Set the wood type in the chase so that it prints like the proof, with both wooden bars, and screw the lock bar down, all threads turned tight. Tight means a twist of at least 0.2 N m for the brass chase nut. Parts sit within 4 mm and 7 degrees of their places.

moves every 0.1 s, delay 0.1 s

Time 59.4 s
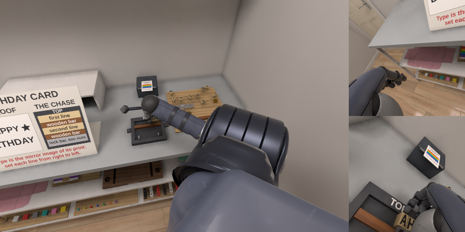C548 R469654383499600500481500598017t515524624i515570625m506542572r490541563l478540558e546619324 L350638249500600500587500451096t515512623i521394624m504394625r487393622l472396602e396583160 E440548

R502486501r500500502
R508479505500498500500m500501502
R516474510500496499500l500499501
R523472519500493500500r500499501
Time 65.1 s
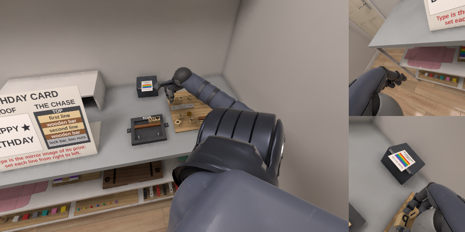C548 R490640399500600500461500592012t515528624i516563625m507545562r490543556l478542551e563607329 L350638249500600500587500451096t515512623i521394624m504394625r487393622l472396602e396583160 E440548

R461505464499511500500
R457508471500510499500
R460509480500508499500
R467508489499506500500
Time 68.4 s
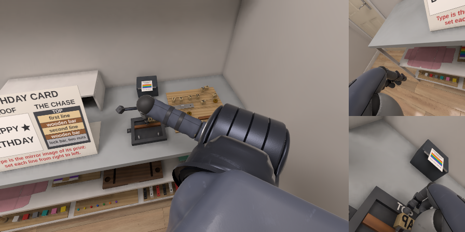C548 R465654383500600500481500598016t515524624i515566625m507545562r490543556l478542551e543619326 L350638249500600500587500451096t515512623i521394624m504394625r487393622l472396602e396583160 E440548

Rt500501500i500502500m500499505r500498504l500498504
Rt500501500m500498507r500499504l500499503
Rm500498507r500497504l501498503
Rm500500502r500498503l501498503
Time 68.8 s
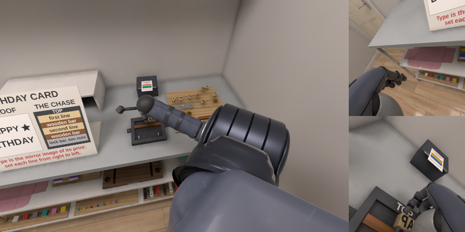C548 R465654383500600500481500598017t515524624i515569625m507544567r490541559l478540554e543619326 L350638249500600500587500451096t515512623i521394624m504394625r487393622l472396602e396583160 E440548

Rm500500502r500499503
Rm500500502l500500502
R500499500m500501505r500501504l500501503
R500493500t500504499i500495499m500501503r500500503
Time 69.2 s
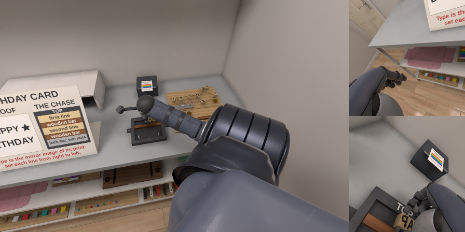C548 R465654383500600500481500598016t515525624i515569625m507543571r490540563l479539557e543619326 L350638249500600500587500451096t515512623i521394624m504394625r487393622l472396602e396583160 E440548

R502485501500499500500t500509498i501491498m500501499r500501499l501501499
R509478505500492500500t500501500i500499500m500500501r500500501l500500501
R517475509500484500500t500501500i500499500r500500501l500500501
R526474512500477500500t499496501i499504501
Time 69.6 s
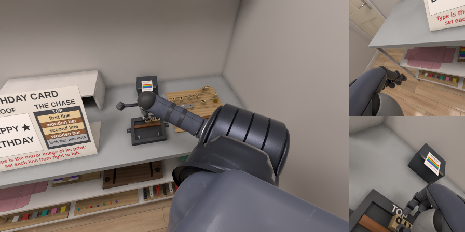C548 R468647385500600500472500596010t515529623i516564625m507543573r490540565l479539559e550614330 L351638249500600500587500451096t515512623i521394624m504394625r487393622l472396602e397583160 E440548

R532476512499472500500t500498501
R535480510500470500500t500498501
R535485507500469500500
R535489504500469500500
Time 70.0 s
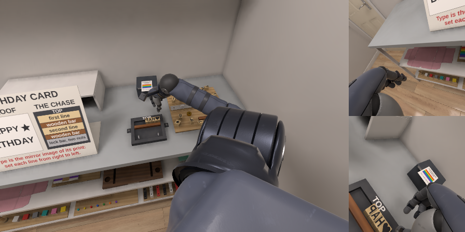C548 R481637389500600500435500576014t515527624i515567625m507543574r490540566l478539559e569599332 L350638249500600500587500451096t515512623i521394624m504394625r487393622l472396602e396583159 E440548

R536493503500470500500
R537497501500470500500
R537500499499469501500
R536505496499469500500
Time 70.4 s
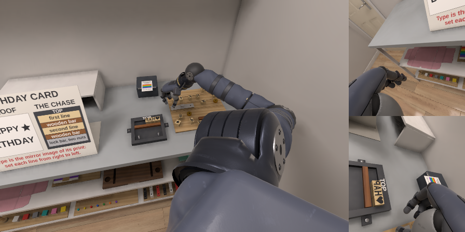C548 R498635391500600501408500538014t515526625i515567625m507543574r490540566l478539559e578592329 L350638249500600500587500451096t515512623i521394624m504394625r487393622l472396602e396583160 E440548

R536510493500469500500
R536515490500469500500
R534518488500471500500
R526518488500477500500
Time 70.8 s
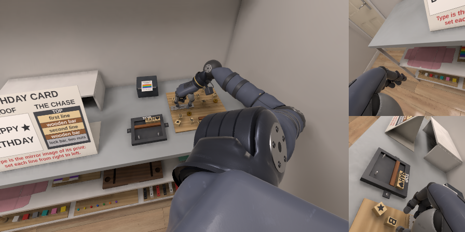C548 R512639388500600500400500498014t515526625i515567625m507543574r490540566l478539559e580592327 L350638249500600500587500451096t515512623i521394624m504394625r487393622l472396602e396583159 E440548

R518517490499483499500
R510515493499490499500
R504511496500495499500
R502506498
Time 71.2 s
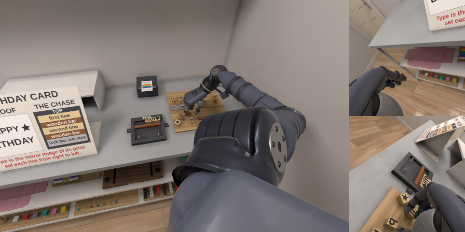C548 R521647384500600500404499471014t515526625i515567625m507543574r490540566l478539559e580593326 L350638249500600500587500451096t515512623i521394624m504394625r487393622l472396602e396583159 E440548

hold
hold
hold
R499506499
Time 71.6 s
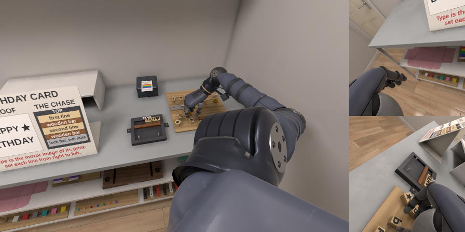C548 R521648383500600500405500470014t515526625i515567625m507543574r490540566l478539559e580593326 L350638249500600500587500451096t515512623i521394624m504394625r487393622l472396602e396583160 E440548

R499513498
R499514499
R500511500
R500509500
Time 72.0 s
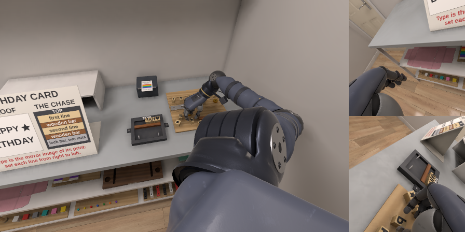C548 R521653383500600500405500470014t515526625i515567625m507543574r490540566l478539559e579594326 L350638249500600500587500451096t515512623i521394624m504394625r487393622l472396602e396583159 E440548

R500506500
hold
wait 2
Rt500506500i500496500
hold
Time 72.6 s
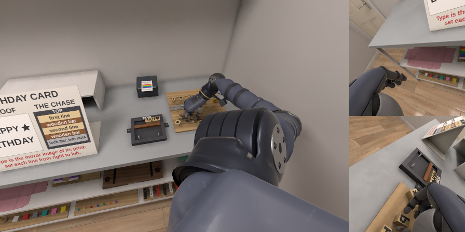C548 R521655383500600500405500470014t515527625i515567625m507543574r490540566l478539559e579595325 L350638249500600500587500451096t515512623i521394624m504394625r487393622l472396602e396583160 E440548

Rt500506500i500495500
Rt500505500i501495500
Rt500505500i501495500
Rt500501499i500499499
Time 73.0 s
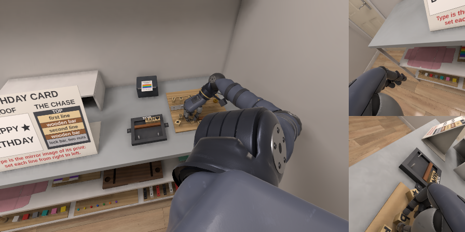C548 R521655383500600500405500470005t515533625i516562626m507543574r490540566l478539559e579595325 L350638249500600500587500451096t515512623i521394624m504394625r487393622l472396602e396583160 E440548

Rt500506498i500495498m500500499
Rt501510497i501491497m500500497r500500497l501500497
Rt501512496i502489497
Rm500500497r500500497
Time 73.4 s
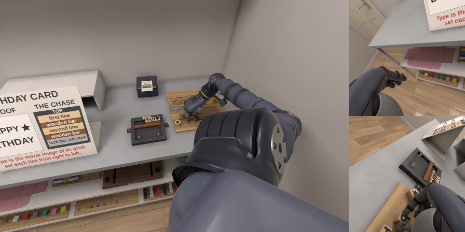C548 R521655383500600500405500470003t515534624i515561625m507544572r490540564l479539558e579595325 L350638249500600500587500451096t515512623i521394624m504394625r487393622l472396602e396583159 E440548

Rm500500497r500500497l500500498
Rm500500497l500500498
Rm500500497r500500497l500501498
hold
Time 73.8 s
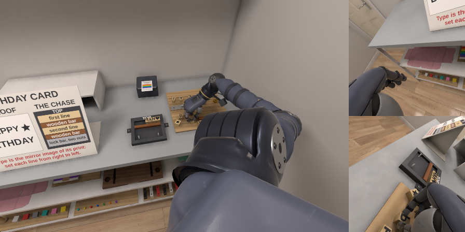C548 R521655383500600500405500470003t515535624i516561625m507544568r490540560l479540555e579595325 L350638249500600500587500451096t515512623i521394624m504394625r487393622l472396602e396583159 E440548

Rt501510497i501489496m500500497r500501497l500501498
hold
R500499500m500500497l500501498
R500499500500506500500r499501498l500501498
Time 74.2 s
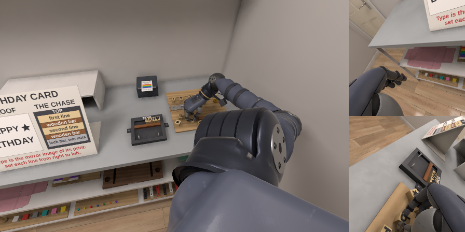C548 R521654383500600500405500470003t515534624i516560625m507544565r490541558l478541552e579595325 L350638249500600500587500451096t515512623i521394624m504394625r487393622l472396602e396583159 E440548

R500499500500516500500
R500500499500524500500m500501499r500501499
R501500499500530500500
R500499500500535500500
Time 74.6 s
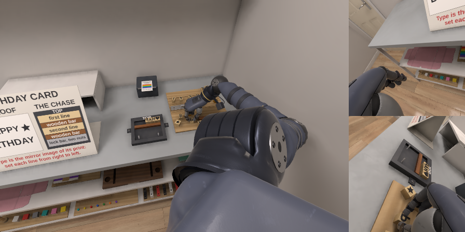C548 R521654383500600500400500504003t515535624i516561625m507545563r490542556l478542551e582598317 L350638249500600500587500451096t515512623i521394624m504394625r487393622l472396602e396583159 E440548

R500500499500539500500
R500500499500541500500
R500500500501543500500
R500500500501545500500e488526470
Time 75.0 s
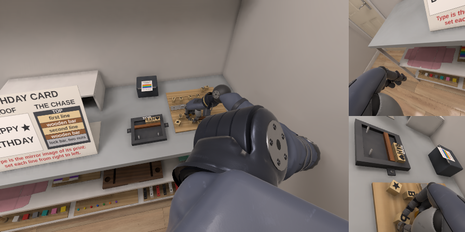C548 R521654383500600500421501562003t515535624i516560625m507545563r490542556l478542551e585603304 L350638249500600500587500451096t515512623i521394624m504394625r487393622l472396602e396583160 E440548

R499500500500547500500
R499500500500547500500
R499500500500546500500
R499501500500545499500
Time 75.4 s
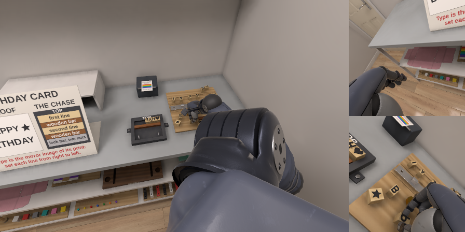C548 R521654383499600500472500596003t515535624i516560625m507545563r490542556l478542551e576615295 L350638249500600500587500451096t515512623i521394624m504394625r487393622l472396602e396583160 E440548

R499501500499543499500
R499501500499540499500
R499501500499537499500
R500501499499533499500
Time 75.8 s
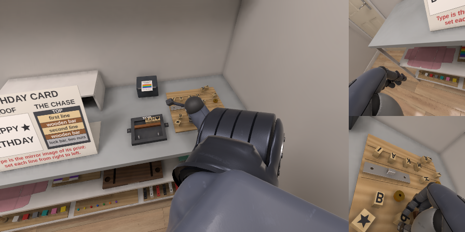C548 R521654383499600501541500591003t515535624i516560625m507545563r490542556l478542551e550630293 L350638249500600500587500451096t515512623i521394624m504394625r487393622l472396602e396583159 E440548

R500501499499528499500
R499501500499519500500
R499501500499509500500
R500501500
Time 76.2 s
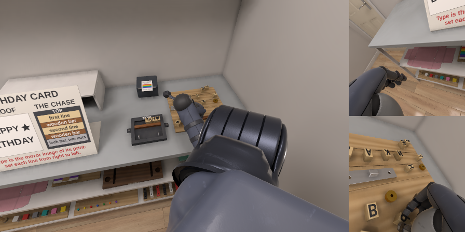C548 R521654383499600500566500575003t515534624i516560625m507545563r490542556l478542551e539632295 L351638249500600500587500451096t515512623i521394624m504394625r487393622l472396602e396583159 E440548

hold
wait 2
Rt501505499i501495499
Rt500501500i500499500
Rt500499500i500501500
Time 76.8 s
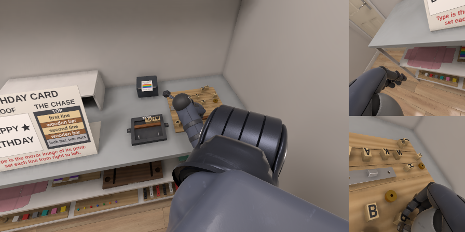C548 R521654383500600500567500575004t515534624i516561625m507545563r490542556l478542551e539632295 L351638249500600500587500451096t515512623i521394624m504394625r487393622l472396602e396583159 E440548

Rt500498500i500503500
Rt500496500i500504500
Rt500491500i500508500m500500502r500499502l500499501
Rt500490500i500508500m500500504r500497503l501497503
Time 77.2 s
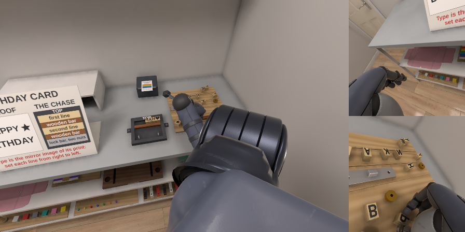C548 R521654383500600500566500575012t515529624i515566625m507545564r490542556l478541551e539632295 L350638249500600500587500451096t515512623i521394624m504394625r487393622l472396602e396583159 E440548

Rm499500506r500499506l501498505
Rt500496500m499500506r500500504l500499503
Rm499500505r500499503l500500502
Rm500500502r500500502l500500502
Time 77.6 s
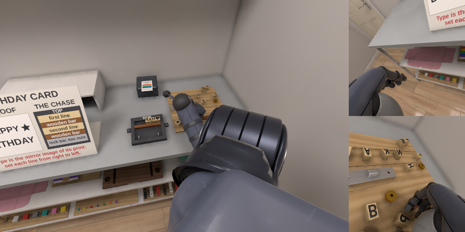C548 R521654383500600500566500575022t515521624i516572625m506545571r490540562l478539555e539632295 L350638249500600500587500451096t515512623i521394624m504394625r487393622l472396602e396583159 E440548

Rm500500502r500500502
Ri499500500r500500502l500500502
Rr500500502
Rm500500501l501500502
Rr500501501
Rm500499501
R500500500500493500500
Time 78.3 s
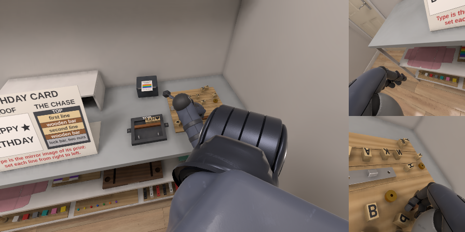C548 R521654383500600500566500575022t515521624i515573625m506544573r491540565l479539559e539632295 L350638249500600500587500451096t515512623i521394624m504394625r487393622l472396602e396583159 E440548

R500500500500480500500m500500501
R501500500500468500500m500500501e539491490
R501500499500460500500
R500500499500454500500
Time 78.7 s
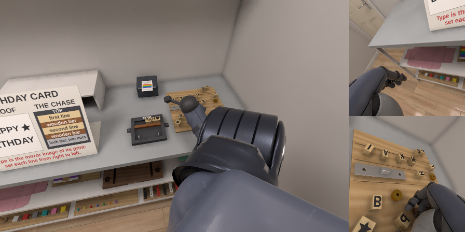C548 R521655383501600499536500593022t515521624i515573625m506543574r491540566l479539559e549630293 L351638249500600500587500451096t515512623i521394624m504394625r487393622l472396602e396583160 E440548

R500499500500451501500
R500499500500451501500e558462509
R500500500500452501500
R500499500500457502500
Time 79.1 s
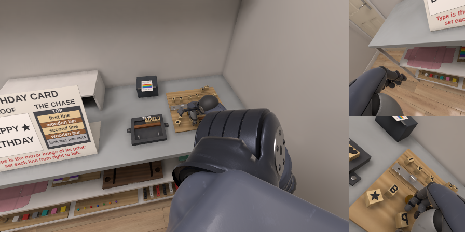C548 R521655383502600499464501593022t515521624i515573625m506543574r491540566l479539559e572617294 L350638249500600500587500451096t515512623i521394624m504394625r487393622l472396602e396583160 E440548

R500499500500464502500
R500499500501475501500
R500499500501489501500
hold
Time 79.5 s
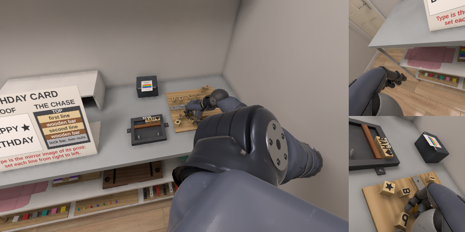C548 R521654383500600501425500566022t515521624i515573625m506543574r491540566l479539559e586602303 L350638249500600500587500451096t515512623i521394624m504394625r487393622l472396602e396583159 E440548

R500500500
hold
Rt500505500i500495500
hold
Rt500505500i500495500
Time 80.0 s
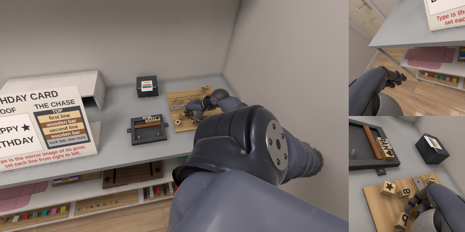C548 R521655383500600500425500567018t515523625i515570625m506543574r491540566l479539559e585602303 L350638249500600500587500451096t515512623i521394624m504394625r487393622l472396602e396583159 E440548

Rt500505500i500495500
Rt500504500i500495500
Rt500505500i500494500
Rt500503499i500496499
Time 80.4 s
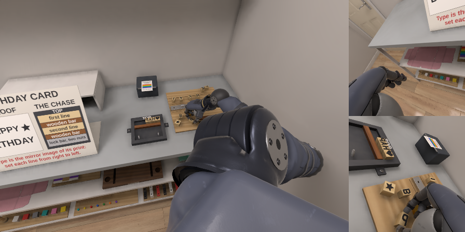C548 R521654383500600501425500567012t515528625i515566626m506543574r491540566l479539559e585602303 L350638249500600500587500451096t515512623i521394624m504394625r487393622l472396602e396583160 E440548

Rt500507498i501493498m500500498r499500499l500500499
Rt501511496i502489496m500500497r499500497l500500497
Rt501512497m500500497r500500497
Rt501513497i502488497m500500497r500500497l501500497
Rt501512497m500500497r500500497
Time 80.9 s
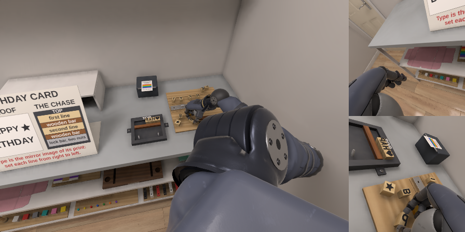C548 R521655383500600500425500567010t515529624i515564625m506544571r490540563l479539557e585602303 L350638249500600500587500451096t515512623i521394624m504394625r487393622l472396602e396583159 E440548

Rm500500497l501501498
Rm500500497r500500497l500500498
hold
R500497500m500500497r500501497l500500498
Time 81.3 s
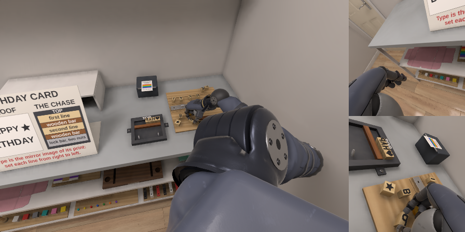C548 R521654383500600500425500567010t515529624i516564626m506544567r490540560l479540554e585602303 L350638249500600500587500451096t515512623i521394624m504394625r487393622l472396602e396583159 E440548

R500491500
R497483500m500500497
R492477500500502500500m500501498r500501499l500501499
R480477499499505500500
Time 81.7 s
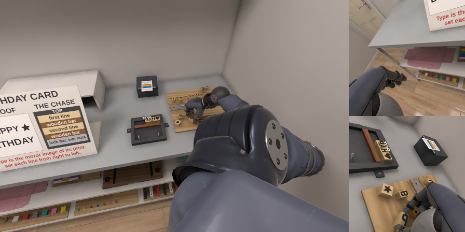C548 R520649383500600501426499567010t515529624i516564626m507544564r490541557l479540552e586601304 L350638249500600500587500451096t515512623i521394624m504394625r487393622l472396602e396583159 E440548

R465481499499510500500
R455487499500513499500m500501499r499501499l500501499
R451491499500515499500
R450494499500516500500
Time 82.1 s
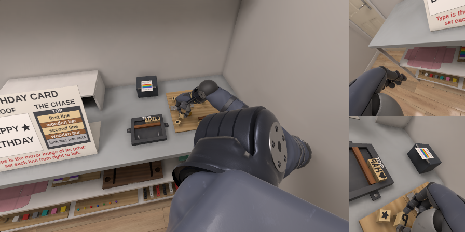C548 R504642382501600500437500578011t515529624i516564626m507545563r490542556l478541551e577606313 L350638249500600500587500451096t515512623i521394624m504394625r487393622l472396602e396583160 E440548

R451496499500517500500
R452499499500518500500e454522521
R451502500501517500500e449521517
R452504500501515500500
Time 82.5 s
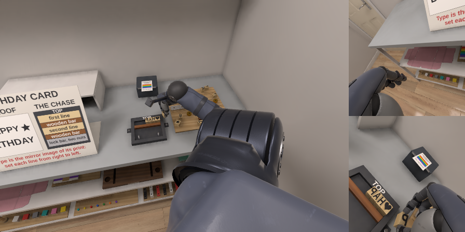C548 R482641382501600500460500592011t515529624i516564626m507545563r490542556l478542551e557615323 L350638249500600500587500451096t515512623i521394624m504394625r487393622l472396602e396583159 E440548

R455505499500514500500
R463508498500511501500
R473508499500507501500
R484508499500504500500
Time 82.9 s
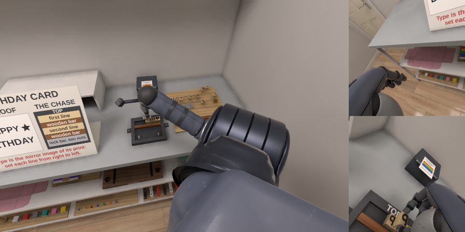C548 R464644381500600500479500598011t515529624i516564626m507545563r490542556l478542551e538621325 L351638249500600500587500451096t515512623i521394624m504394625r487393622l472396602e397583159 E440548

R493509500
R498508500
R500504500
hold
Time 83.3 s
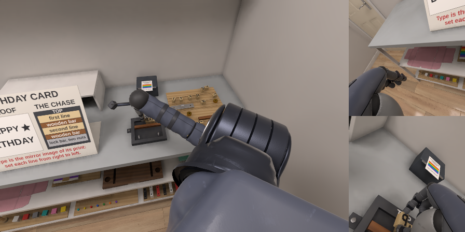C548 R460647381501600500481500598011t515529624i516564626m507545563r490542556l478542551e536621325 L350638249500600500587500451096t515512623i521394624m504394625r487393622l472396602e396583159 E440548

hold
hold
R500501499500502500500
R500503499500503500500
R500506499
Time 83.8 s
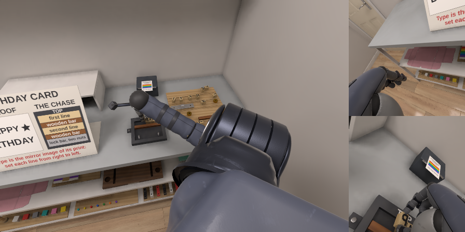C548 R460648381501600500483500598011t515529624i516564626m507545563r490542556l478542551e536622324 L350638249500600500587500451096t515512623i521394624m504394625r487393622l472396602e396583160 E440548

R500509500
R500511500t502512497r500501500
R500511499
R501509500
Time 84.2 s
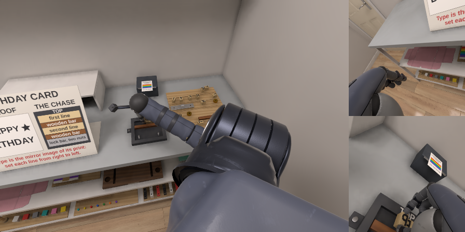C548 R460652381501600500483500599011t515529624i516564626m507545563r490543556l478542551e536623322 L350638249500600500587500451096t515512623i521394624m504394625r487393622l472396602e396583159 E440548

R502505501
R502503502
hold
R501501501
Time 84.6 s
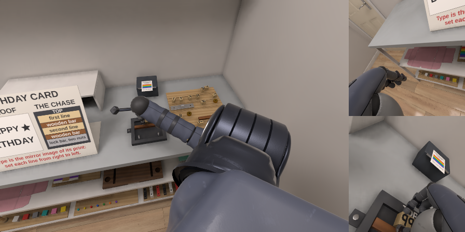C548 R461654381501600500483500599011t516529624i516564626m507545563r490543556l478542551e537623322 L350638249500600500587500451096t515512623i521394624m504394625r487393622l472396602e396583160 E440548

hold
hold
hold
Rt501506499i501494499
Rt500499500i500499500
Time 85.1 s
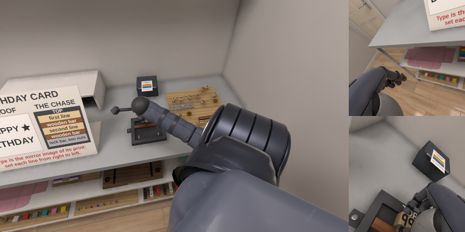C548 R461654382501600500483500599011t516529624i516564626m507545563r490543556l478542551e537623322 L350638249500600500587500451096t515512623i521394624m504394625r487393622l472396602e396583160 E440548

Rt500499500i500501500
Rt500497500i500503500
Rt500497500i500504500
hold
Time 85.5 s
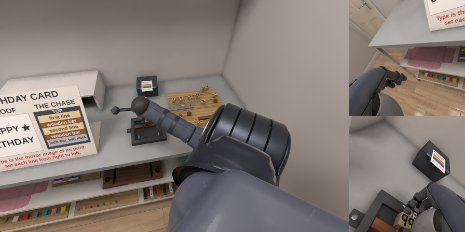C548 R461654382501600500483500599015t516526625i516567626m507545563r490543556l478542551e537623322 L350638249500600500587500451096t515512623i521394624m504394625r487393622l472396602e396583159 E440548

Rm500499504r500498503l500499503
Rm500498507r500499503
Rm500498507r500498506l501498506
Rm500500506r500500504
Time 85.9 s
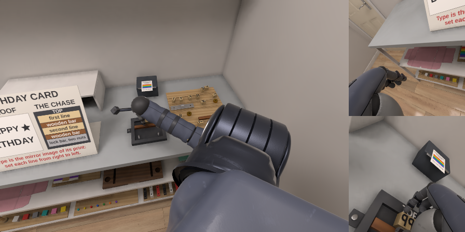C548 R461654382501600500483500599017t516524625i515570626m507544568r490542559l478540553e537623322 L350638249500600500587500451096t515512623i521394624m504394625r487393622l472396602e396583160 E440548

Rt499500500m500500502r500500504l500500503
Rm500500502r500500502l500500502
Rm500500502r500500502
R500496500t500497500i499502499
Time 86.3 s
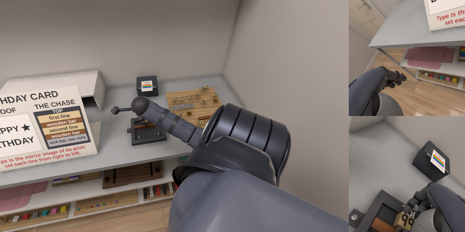C548 R461654382501600500483500599017t515524625i516570626m507543572r490541564l478539558e537623322 L350638249500600500587500451096t515512623i521394624m504394625r487393622l472396602e396583160 E440548

R500489500m500500502r500500501l501500501
R507484504500503500500t500498500r500499501
R520483510500506500500i500501500
R533486516500510500500r500499501
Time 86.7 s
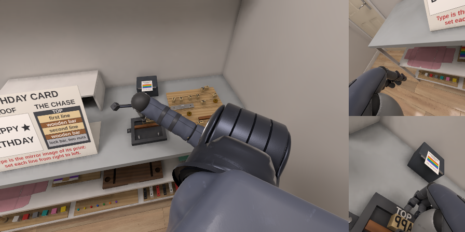C548 R464649383500600500487500599021t515522625i515571625m507543574r490541565l479539559e537622323 L351638249500600500587500451096t515512623i521394624m504394625r487393622l472396602e396583160 E440548

R542489521500513500500e519494504
R546491524500516500500e518493503
R547493525500518500500e514495501
R547494524500519500500e511496501
